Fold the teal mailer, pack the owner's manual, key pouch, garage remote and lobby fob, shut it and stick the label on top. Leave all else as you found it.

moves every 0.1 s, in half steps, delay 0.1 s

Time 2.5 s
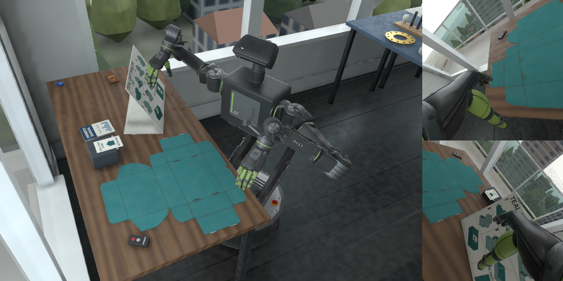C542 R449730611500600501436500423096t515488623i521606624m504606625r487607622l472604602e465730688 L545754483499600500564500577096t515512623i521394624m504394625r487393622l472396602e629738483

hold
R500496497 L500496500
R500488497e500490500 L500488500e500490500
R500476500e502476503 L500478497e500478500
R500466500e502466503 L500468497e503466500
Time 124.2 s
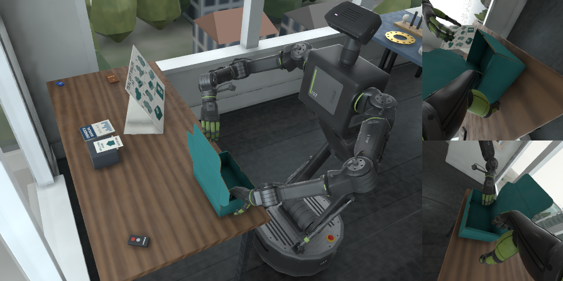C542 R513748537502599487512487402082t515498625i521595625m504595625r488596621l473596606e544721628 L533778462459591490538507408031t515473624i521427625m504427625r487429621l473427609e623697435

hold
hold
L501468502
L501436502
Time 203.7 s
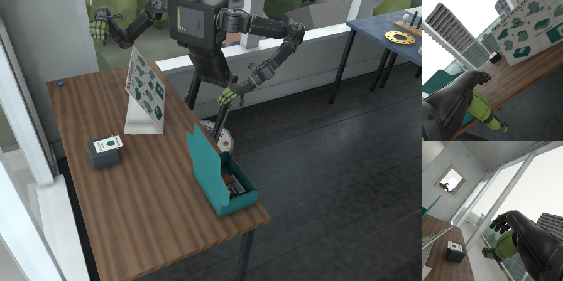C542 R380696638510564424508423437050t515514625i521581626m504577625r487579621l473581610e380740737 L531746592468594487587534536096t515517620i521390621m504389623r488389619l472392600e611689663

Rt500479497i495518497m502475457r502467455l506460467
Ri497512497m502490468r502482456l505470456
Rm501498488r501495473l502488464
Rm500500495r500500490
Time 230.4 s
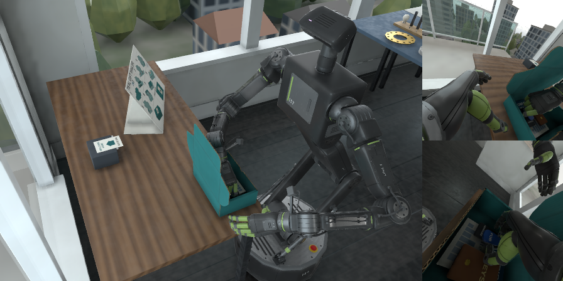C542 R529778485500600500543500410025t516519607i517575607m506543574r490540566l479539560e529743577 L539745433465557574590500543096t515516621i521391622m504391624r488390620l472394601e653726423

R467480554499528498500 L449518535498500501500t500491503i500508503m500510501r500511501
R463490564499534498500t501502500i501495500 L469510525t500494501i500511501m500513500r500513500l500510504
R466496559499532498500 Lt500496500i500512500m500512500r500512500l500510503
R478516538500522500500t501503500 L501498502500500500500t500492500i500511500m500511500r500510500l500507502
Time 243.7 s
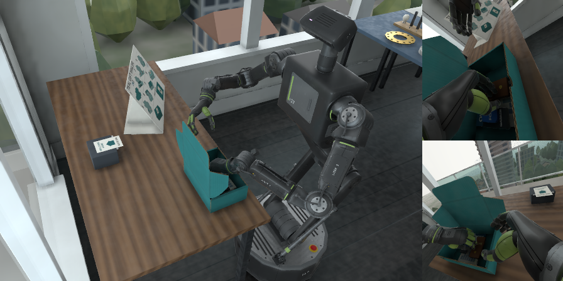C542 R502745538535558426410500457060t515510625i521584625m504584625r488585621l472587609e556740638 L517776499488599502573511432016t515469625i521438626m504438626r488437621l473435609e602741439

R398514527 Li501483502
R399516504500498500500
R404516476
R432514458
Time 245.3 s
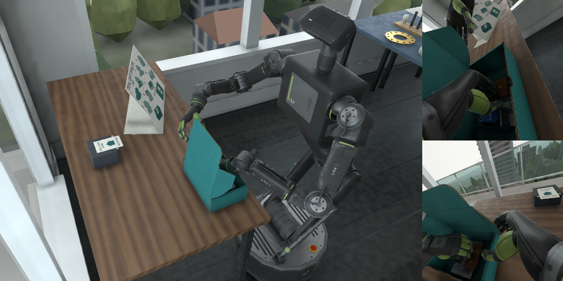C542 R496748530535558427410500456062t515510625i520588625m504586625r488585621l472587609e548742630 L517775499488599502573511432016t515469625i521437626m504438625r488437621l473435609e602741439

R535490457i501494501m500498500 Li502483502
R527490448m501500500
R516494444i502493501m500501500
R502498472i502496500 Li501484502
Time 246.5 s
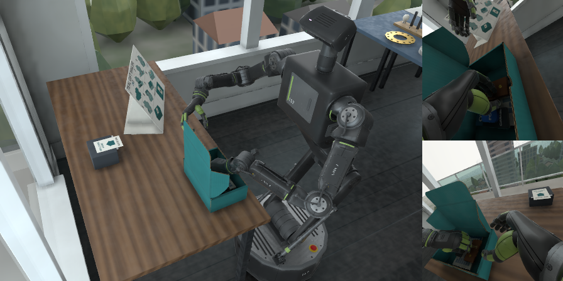C542 R496744540536558427410500455060t515509625i521584626m504584625r488585621l472587609e551738637 L517776499488599502573511432017t515469625i521436625m504438625r488437621l473435609e602741439

Li501488503
hold
R498492501502498506500t500495500i500506500m500505500r500505500l500504500 L505514496t500511500i501476501m500489500r500490500l500490500
R498474507504496522500 L503486498495498494500t500520500i501468499m500484500r500486500l499484501
R497458512506494532500 L503458500496496495500i501467498l500484500
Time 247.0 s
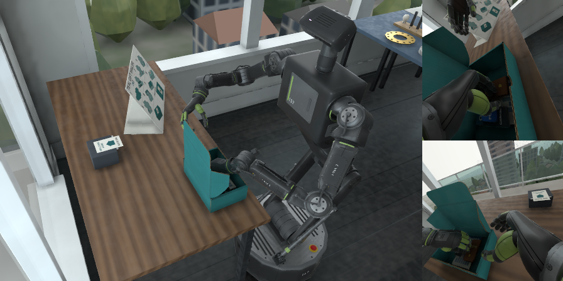C542 R496743541535559428411497454064t515507625i521587626m504587625r488587622l472590609e551737638 L518775498489599502573509432028t515473625i521428627m504433626r488432622l472430610e602741439

R499454513507492537500l500501500 L501432502497494500500i500489497m500489499r500489500l500489499
R502454513507492537500 L513426501503490500500i499507500m500494500
R504454512507492537500 L524426500514480502500i499513501
R503454510507494537500 L541436488519480506500
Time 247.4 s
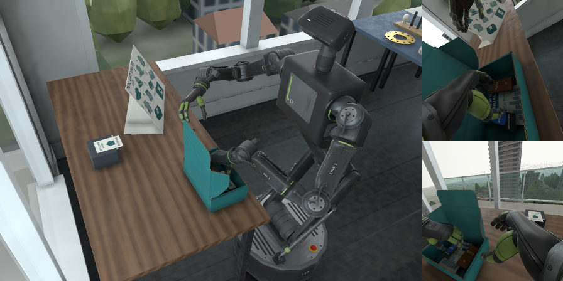C542 R494734544521571433418476449070t515505625i521589626m504589625r488589621l472591609e551733641 L519762499490599502577509437059t515488625i521410625m504419625r488419622l472416609e599738438

R503456508504494536500 L556450469517490510500i500505500
R503458498504494536500 L569460452516500515500
R503460483502498536500 L574466441516508518500
R504462468497504537500 L573472434516512518500
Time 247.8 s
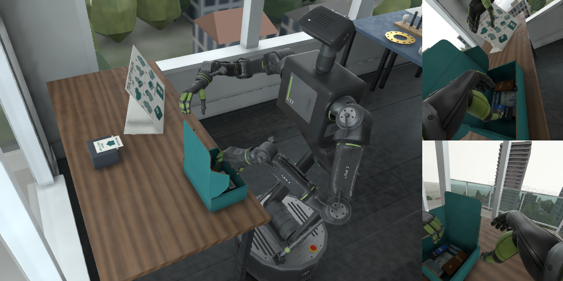C542 R494725545504577436429457444070t515505625i521589626m504589625r488589621l472591609e551730644 L531752492480597514579524444056t515489625i521418625m504418626r488418622l472416609e613737430

R504464458494506536500 L564476431517512520500
R503466453492506536500 L553480429521512522500
R503464450492506536500 L540482426522512523500e603454485
R503466450492506536500 L529482424523512525500e582484507
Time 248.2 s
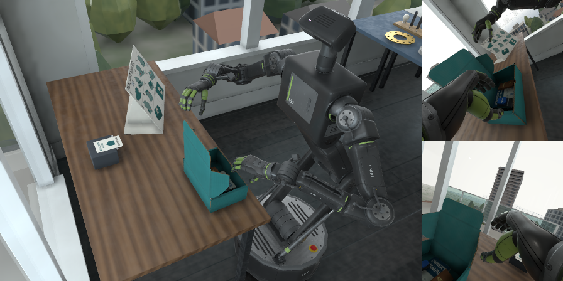C542 R493718535481571433442437449070t515505625i521589626m504589625r488589621l472591609e549736638 L543747478468590529569543442056t515489625i521418625m504418626r488418622l472416609e639725419

R503468450492506536500 L524484428523514525500e561508520
R503474446493506535500 L510478436520508527500
R504480435494508532500 L490468453518500531500
R505490422494508526500 L474462467516494533500
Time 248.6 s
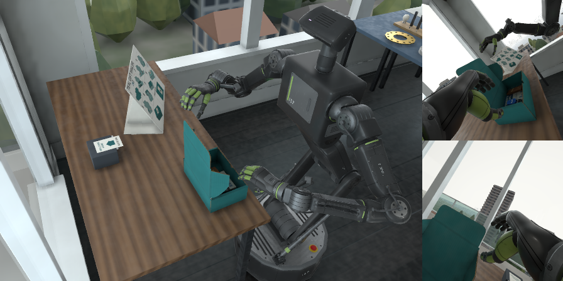C542 R492711524461560430458421455070t515505625i521589626m504589625r488589621l472591609e547745625 L546741464453577544554564446056t515489625i521418625m504418626r488418622l472416609e653725422

R506500409494508519500 L466458473515492531500
R507506398495506516500 L473466480512492523500
R507510394495506516500 L487482489507496512500
R507514418495506514500
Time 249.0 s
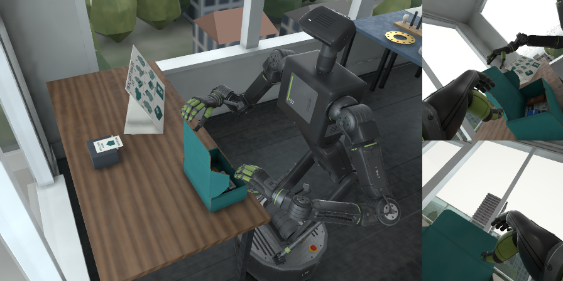C542 R493711503449551430468414461070t515505625i521589626m504589625r488589621l472591609e549756601 L540734459437561548542579455056t515489625i521418625m504418626r488418622l472416609e651735429

R507520462
R505526496 L502498506
R501526509
R506524508494500505500
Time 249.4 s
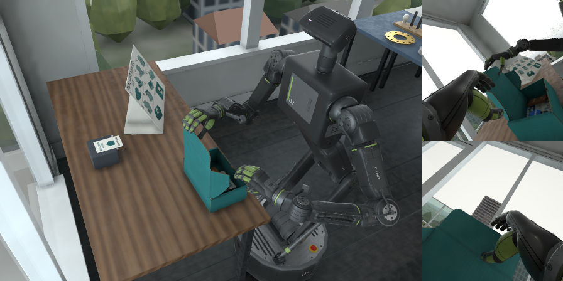C542 R493716495445547431471412463070t515505625i521589626m504589625r488589621l472591609e555760590 L540734459437561549542579456056t515489625i521418625m504418626r488418622l472416609e651736430

R518524507482500513500
R527520510473500520500
R529516513469500522500
R528520514473500520500
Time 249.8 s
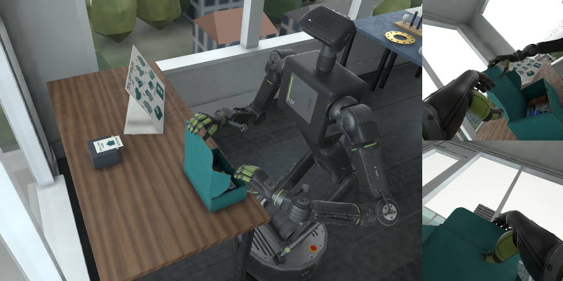C542 R497720496441531425481405476071t515505625i521591626m504589625r488589621l472591609e565763593 L540734459437561549542579456056t515489625i521418625m504418626r488418622l472416609e651736430

R528526514479500515500i500498500
R529532516487500509500i500497500
R530536518
R529542516i499494500
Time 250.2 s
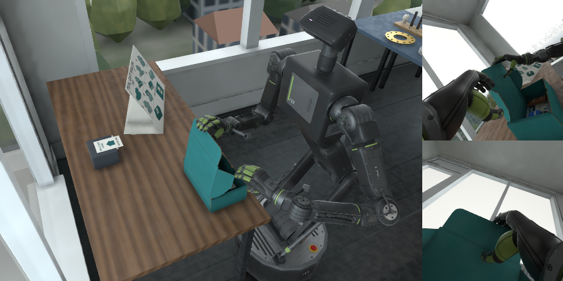C542 R504722499439513422493401489072t515504625i521593625m504589625r488589621l473597606e575764595 L540733459437560548542579456056t515489625i521418625m504418626r488418622l472416609e651736430

R523550515504500492500
R517556513511500487500i499491500l498492503
R511560509517500483500i500488501l497491504
R509550509520498480500i500490501l498490504
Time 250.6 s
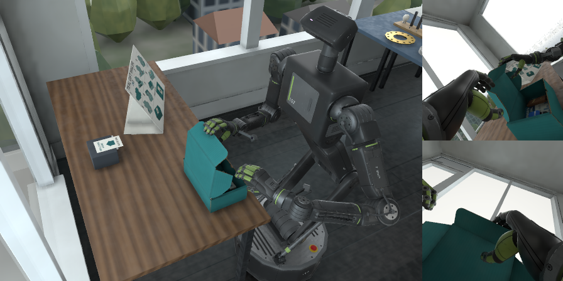C542 R511730503439519423490402484071t515504625i521591625m504589625r488589621l473594607e584764600 L540733459437560548542579456056t515489625i521418625m504418626r488418622l472416609e651736430

R506546508524498475500l499493502
R498544504528498474500l500496501
R488544501530500476500i500494500l501503499
R491522501518500484500
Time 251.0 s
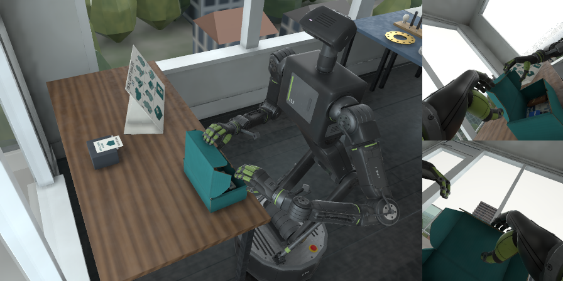C542 R512740504444541428475409468069t515504625i521587625m504591625r488590621l472586610e586763605 L540733459437560548542579456056t515489625i521418625m504418626r488418622l472416609e651736430

R504488505499500498500i500497500m500497500l500504499
R513458508490500507500i500500501l500502499
R517440510i500501501
R513446508498500501500i500501500
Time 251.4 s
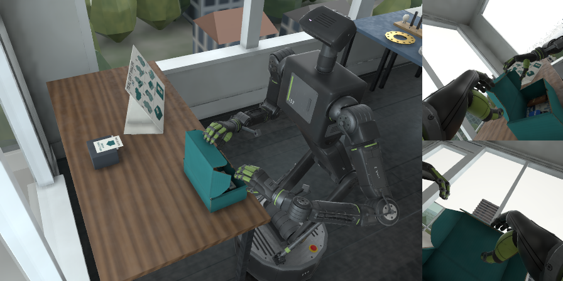C542 R513736505444541428475409468068t515504625i521586626m504589625r488590621l473590609e586763605 L540734459437561549542579456056t515489625i521418625m504418626r488418622l472416609e651736430

R506470505i500501500m500501500
hold
Ri500501500
hold
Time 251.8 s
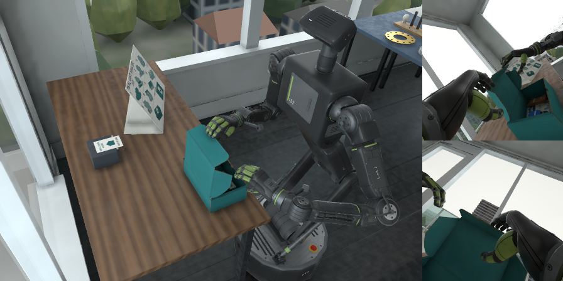C542 R514730506444541428475409468069t515504625i521588626m504589625r488590621l473588609e586763604 L540734459437561549542579456056t515489625i521418625m504418626r488418622l472416609e651736430

Ri501501499
L500498503
R501498504 L498498504
L496498505
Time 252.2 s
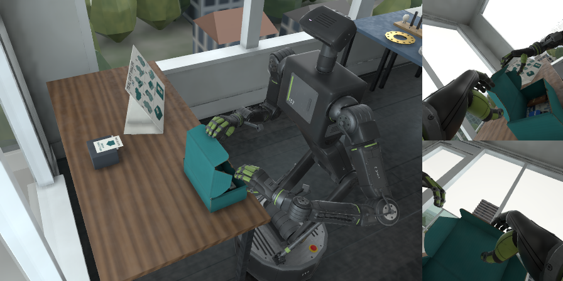C542 R514730506444541428475409468070t515504625i521589625m504590625r488590621l473588609e585763604 L540734459437561549542579456056t515489625i521418625m504418626r488418622l472416609e651736430

hold
hold
Ri499499501
R499498506500498500500t500504500i499498501m500495500r500495500l499499500 L498496501
R487494527500486500500l499498500 L486492495507506492500
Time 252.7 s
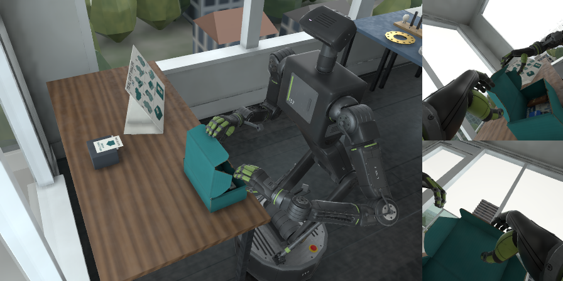C542 R514730506444541428475409468070t515504625i522590625m504590625r488590621l473588609e586763605 L539733459437561549542579456056t515489625i521418625m504418626r488418622l472416609e650736429

R473488552502474499500t500504500i500501500m500495500r500495500l499498500 L473488490518512484500
R461486565504466499500t500504500m500495500r500496500l499501499 L462484488523514481500
R461484565504466499500t500501500i500501500m500499500l499501498 L462484488522514479500
R463484562503466498500t500504500i500497500l499502498 L465484486522514479500
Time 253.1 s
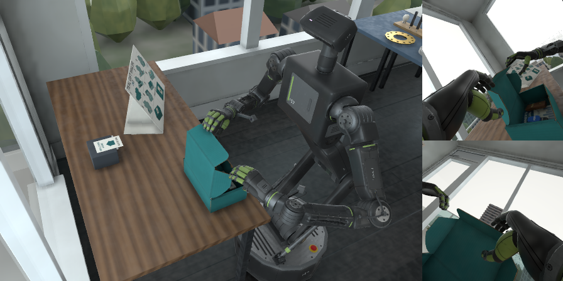C542 R511729514456543421480410462063t515509625i521590626m504585625r488584621l473582611e566753626 L535731457446560559546580461056t515489625i521418625m504418626r488418622l472416609e642736427

R468484558504466499500t500506500i500495500m500499500 L467484485523514481500
R466482559504466499500t500506500 L467484485521514482500e437488492
R466482562506466498500t500506500i500496500m500496500 L467484485522514479500
R464486549506468491500t500498500i500496500m500499500 L467484485522514479500
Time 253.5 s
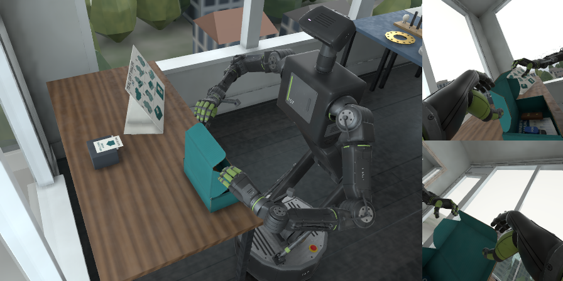C542 R504726526478545413489411456055t515514625i521586626m504583625r488582621l472584609e544720646 L528728455462556574554578469056t515489625i521418625m504418626r488418622l472416609e628734425

R464492522506470481500t500496500 L466486488523514481500
R464496502507470475500 L466486488523514481500
R464496494508472474500 L465484486522514479500
R462496495508472474500 L476488490517510485500
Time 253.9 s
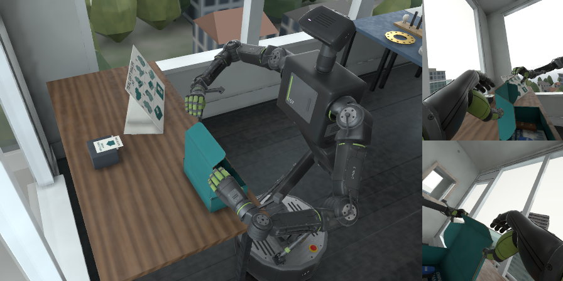C542 R496724532503549413489414451055t515513625i521582626m504582625r488582621l472584609e535707646 L520725452479546586562574475056t515489625i521418625m504418626r488418622l472416609e613732426

R463496497507472472500
R463494497507474472500 L503498500
R465494496506474474500
R462496495507472475500
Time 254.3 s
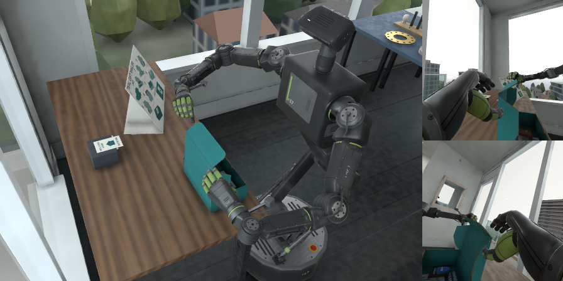C542 R488724532530550419483419444055t515512625i521582626m504582625r488582621l472584609e526708636 L517724451486540590566572478056t515489625i521418625m504418626r488418622l472416609e607730427

R462498495507472475500
R461496494506474474500
R464498494506474474500
R487504485504482482500 L500504517
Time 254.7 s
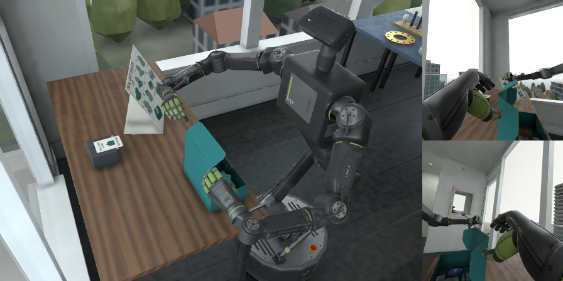C542 R480724531555545430480425437055t515512625i521582626m504582625r488582621l472584609e516709621 L517724451486541590566572478056t515489625i521418625m504418626r488418622l472416609e607730427

R518512470502492493500 L497512540
R536516464 L495516551
R534512465 L493510548498500501500
R528508467 L492508543e494508509
